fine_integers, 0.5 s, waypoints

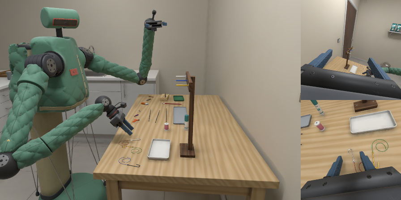R 577 -252 59, 66 11 -74, 16 -99 0, 54. L 650 228 625, 41 -91 -7, -91 -41 -8, 110. Camera 904 -1326 562, -19 94 -28, 98 19 -2
57655,-25213,5941,-28707,-2396,-11026,5375,65018,22758,62485,15536,-10944,15246,11000

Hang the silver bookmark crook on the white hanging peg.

58158,-25147,1506,-28748,-2431,-10979,2187,65029,22757,62473,15531,-10948,15254,11000
